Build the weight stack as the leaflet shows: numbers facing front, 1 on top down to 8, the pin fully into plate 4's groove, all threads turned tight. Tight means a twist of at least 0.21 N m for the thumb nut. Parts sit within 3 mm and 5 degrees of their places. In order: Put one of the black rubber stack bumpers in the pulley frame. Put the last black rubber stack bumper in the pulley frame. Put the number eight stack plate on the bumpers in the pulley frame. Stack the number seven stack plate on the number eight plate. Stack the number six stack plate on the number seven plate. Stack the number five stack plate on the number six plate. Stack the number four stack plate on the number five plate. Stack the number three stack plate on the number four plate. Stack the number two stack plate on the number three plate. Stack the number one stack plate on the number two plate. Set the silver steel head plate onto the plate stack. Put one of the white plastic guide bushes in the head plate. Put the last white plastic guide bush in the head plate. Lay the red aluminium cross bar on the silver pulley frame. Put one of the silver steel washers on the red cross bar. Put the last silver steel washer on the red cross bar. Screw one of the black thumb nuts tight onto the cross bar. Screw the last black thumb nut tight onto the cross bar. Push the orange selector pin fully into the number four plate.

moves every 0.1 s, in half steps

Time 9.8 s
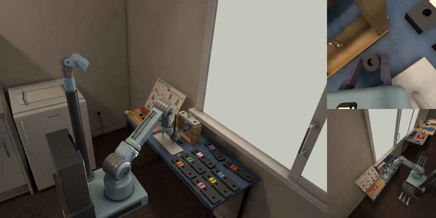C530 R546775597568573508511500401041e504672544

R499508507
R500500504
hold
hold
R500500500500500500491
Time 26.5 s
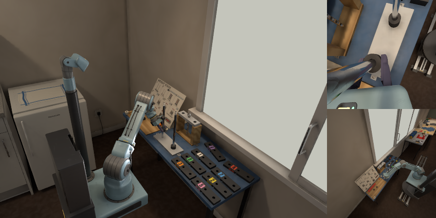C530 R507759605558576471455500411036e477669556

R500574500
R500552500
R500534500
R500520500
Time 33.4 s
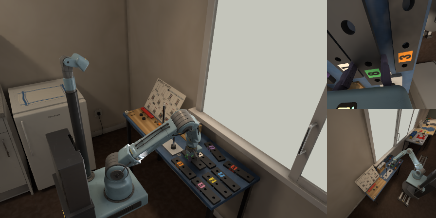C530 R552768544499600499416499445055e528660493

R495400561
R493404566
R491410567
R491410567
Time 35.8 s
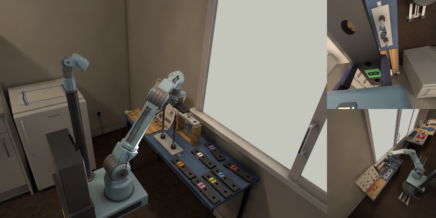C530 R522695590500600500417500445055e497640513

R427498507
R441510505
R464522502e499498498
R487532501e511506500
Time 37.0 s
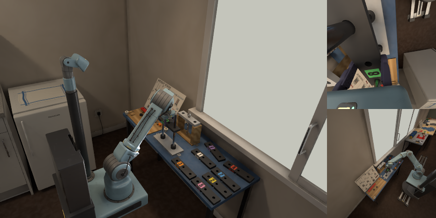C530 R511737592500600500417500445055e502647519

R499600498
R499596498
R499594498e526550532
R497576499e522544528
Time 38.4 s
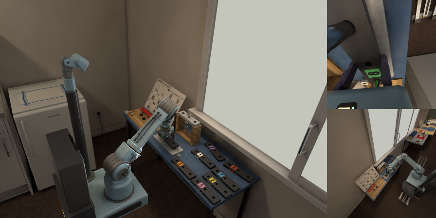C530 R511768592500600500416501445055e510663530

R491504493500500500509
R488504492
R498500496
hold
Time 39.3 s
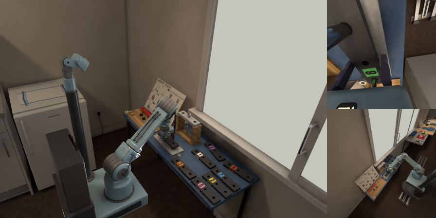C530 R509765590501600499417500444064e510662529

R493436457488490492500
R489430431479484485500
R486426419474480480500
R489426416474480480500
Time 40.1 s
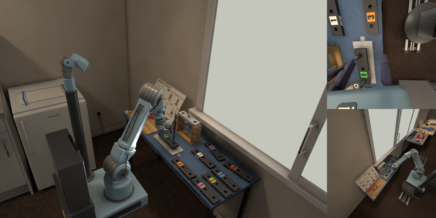C530 R510735557525593472425500434064e488635512

R558440432494536496500
R569448441501544502500
R574462454515536511500
R566476466531522517500
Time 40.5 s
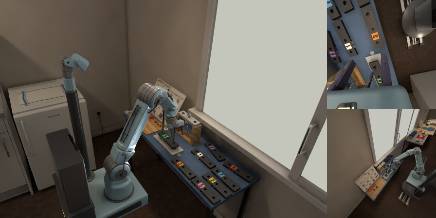C530 R524725546513596473410500456064e488630501

R550494479539502521500
R537514491541484520500
R550532484536480518500e553514445
R570546466525484513500e572530450
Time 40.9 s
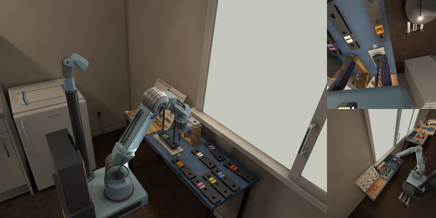C530 R535728542500600500414500448064e495630488

R584554456514492507500
R583552455503496503500
R585550454
R587552453499500498500
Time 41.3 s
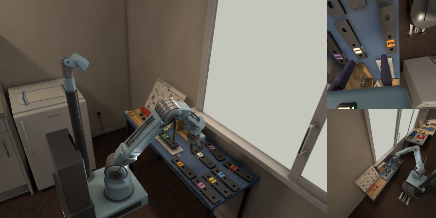C530 R554740532497600503416500446064e510639482

R584552452498500496500
R584552452
R585552454497500499500
R585552454497500499500
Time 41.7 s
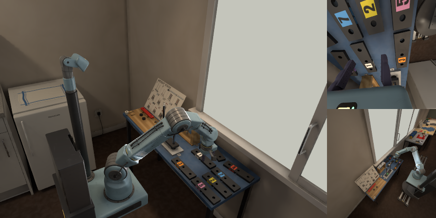C530 R572751522499600502416500446064e522650479

R587552453
R586550451499498498500
R582550453
R577546457497500497500
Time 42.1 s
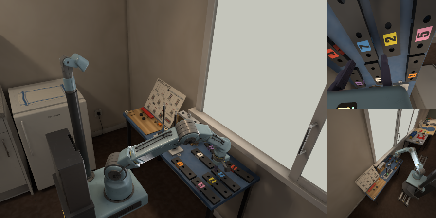C530 R590762511499600501416500445064e533664475

R560538466
R543526478
R521512489
R507504497
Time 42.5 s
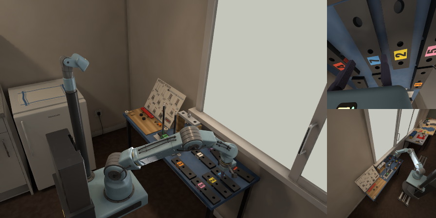C530 R598767507500600500416500445064e538672475

hold
hold
R499514498
R498528496
R498536496
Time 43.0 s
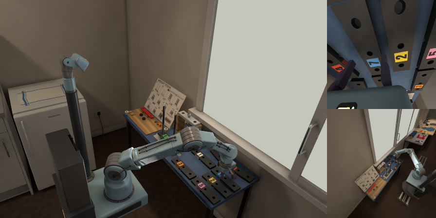C530 R598769507500600500416500445064e539674474

R497536499
R498534501
R501528502500500500492
R503516503
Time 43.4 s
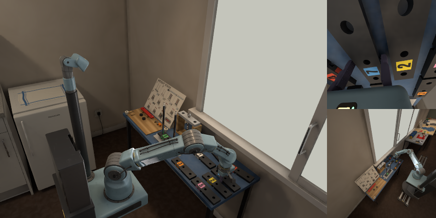C530 R598777507500600500416500445063e541678475

R506506504
hold
hold
R502500499500500500460
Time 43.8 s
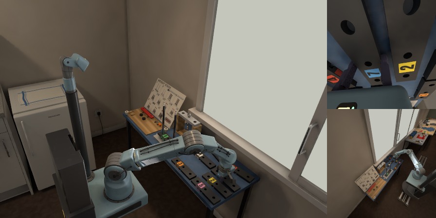C530 R599778507500600500416500445056e541679475

R502500499500500500460
R500500500500500500490
R500500500500500500490
R500500500500500500490
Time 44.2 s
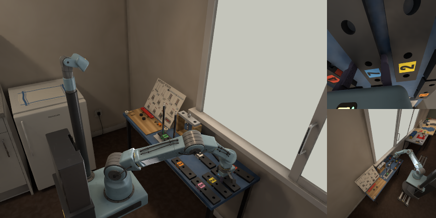C530 R599778507500600500416500445055e541679475

hold
hold
hold
hold
R498476501
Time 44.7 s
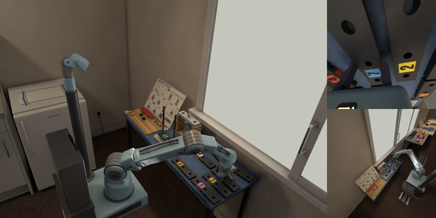C530 R599778507500600500416500445055e541679475

R492452508
R478426524
R459412541
R445414551
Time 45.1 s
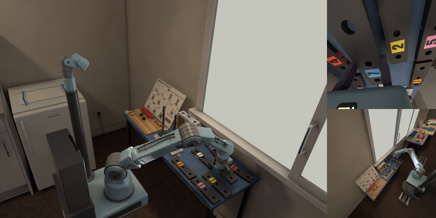C530 R592764513499600499416499445055e536669477

R439420556e457432516
R437426561
R439428562
R441428566
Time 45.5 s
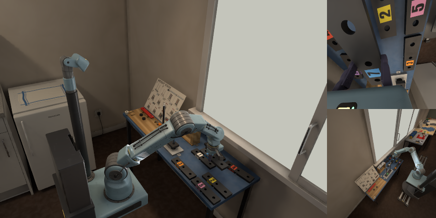C530 R579749526499600499416499445055e527656482

R442430568
R444432569
R447432570
R446432572
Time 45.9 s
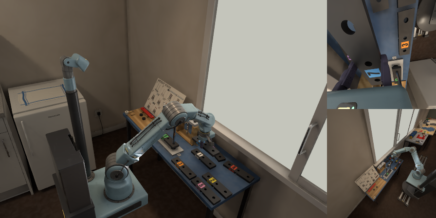C530 R566736541499600499416499445055e518647489

R444432573
R446432572
R447432570
R447432570
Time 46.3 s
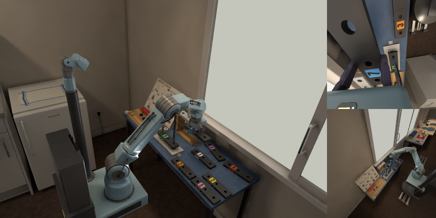C530 R554723556499600499416499445055e509642496

R445434571
R446432572
R446434572
R445432571
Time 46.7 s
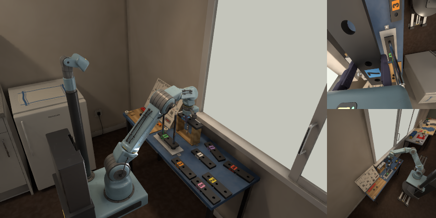C530 R542710572499600499416499445055e503639503

R445434571
R449436569
R451440564
R461450551
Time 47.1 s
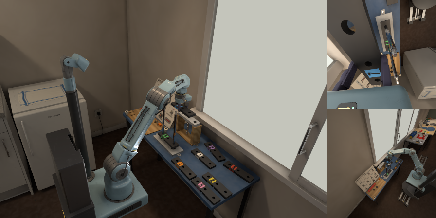C530 R531697586499600499416499445055e497639512

R472462536
R488478518
hold
hold
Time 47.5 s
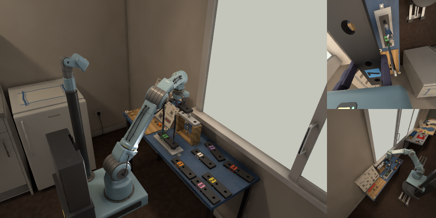C530 R528695590499600499416499445055e495640516

hold
R478494500503500497500
R454494504
R431492507e476482490
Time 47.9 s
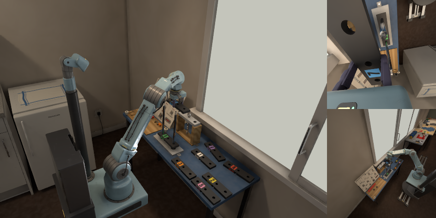C530 R522695590500600500416500445055e493638515

R428496509e475482493
R441508505e479486496
R460520504e487492499
R483532501e496498502
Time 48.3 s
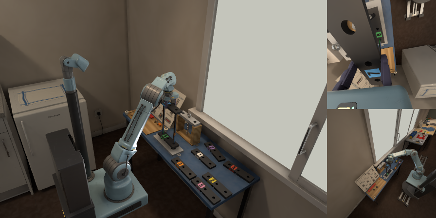C530 R511699591500600500416500445055e490636514

R494536500
R499544498
R502556499
R499574498
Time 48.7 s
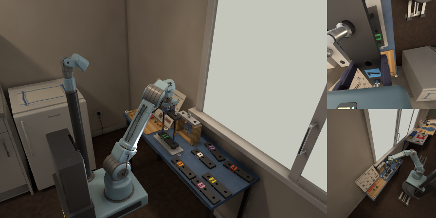C530 R511712591499600500416500445055e492638515

R499586498
R499592498
R499596498
R499598498
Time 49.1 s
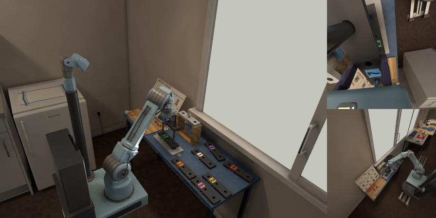C530 R511734591500600500416500445055e497643520

R499596498
R499594498
R499590498
R499572498
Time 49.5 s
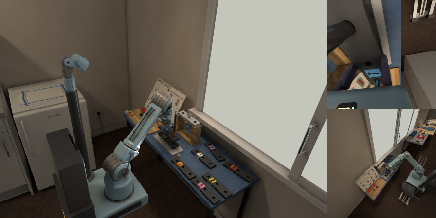C530 R511753592500600500416500445055e502652527

R499554498
R497538497
R497526497
R497514497
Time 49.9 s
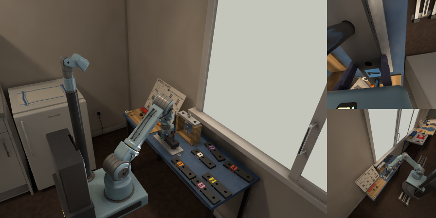C530 R511764592500600501416501445055e504658531

R496504495
R496498495
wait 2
R493502494497500499510
R490502491497500499509
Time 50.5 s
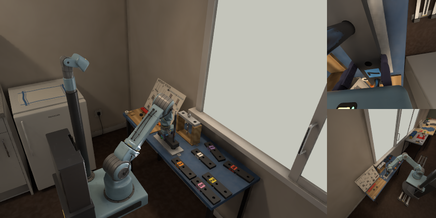C530 R511764592500600501416500445055e504658531

hold
hold
hold
hold
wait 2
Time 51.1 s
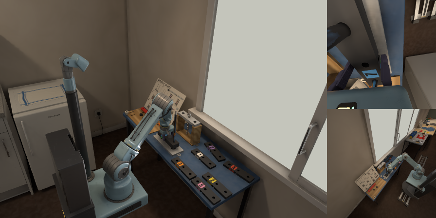C530 R510764590500600500416500445064e503658532

R497478497
R493456488
R481440465499502498500
R469440441499506498500
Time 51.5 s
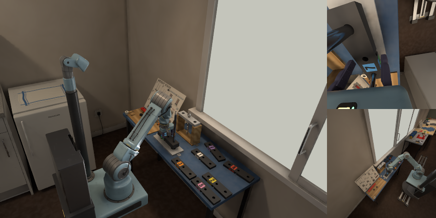C530 R508758588500600500416500445064e500651527

R466456423504506500500e477438434
R469476409508506503500
R472486401511508506500
R472490401513508505500
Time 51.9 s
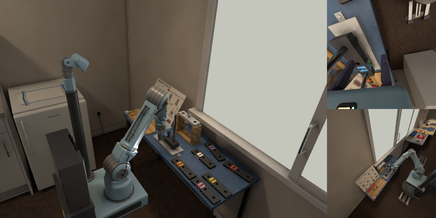C530 R501750568499600506413502450064e496638511

R481498402513508505500
R492506404510510504500
R524524416506510500500
R554542436501510497500
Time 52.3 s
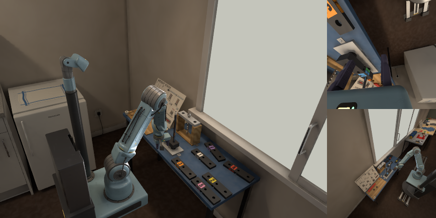C530 R499751550498599513410504456064e493632499

R574554465496508495500
R585554486492506492500
R594548502492506492500
R599538513493506494500
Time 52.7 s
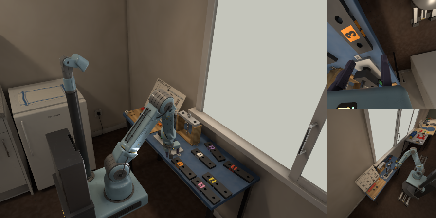C530 R518763544503599510408507461064e503640503

R601524523495504493500
R602514531
R599506535498500494500
R599502539498502494500
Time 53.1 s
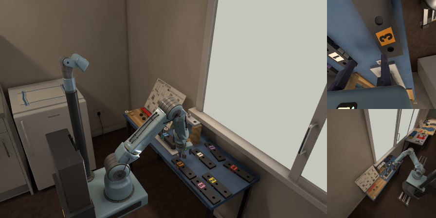C530 R540767549507600507408509463064e514649504

R598500543
R599500541500500496500
R599500541500500494500
R595500541
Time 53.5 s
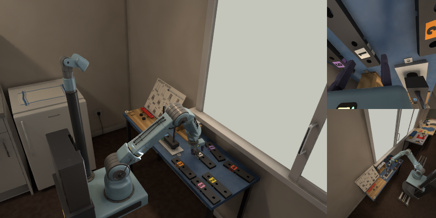C530 R561767558510599506408511463064e523660506

R594500539498502496500
R588502535498502496500
R569500530498500496500
R546500522500500496500
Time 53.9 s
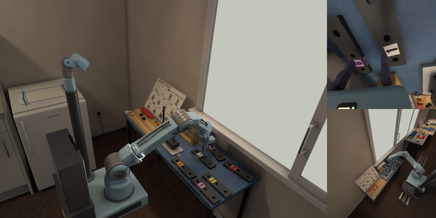C530 R580767566512599505408513464064e529672511

R524500512
hold
R500500500500500500500
hold
hold
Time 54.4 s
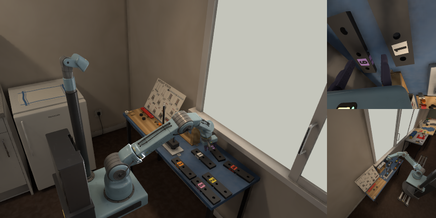C530 R583767567513599505408514464064e530674512

R502518499499500503500
R505534502
R515532509499500503500
R524514516
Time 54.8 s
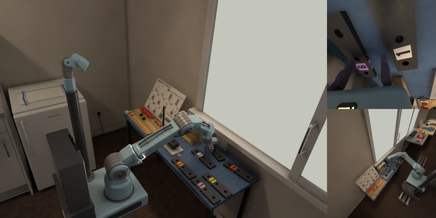C530 R584772568511599504407512464064e532679514

R533506521
R533504521
R529508518
R523512514
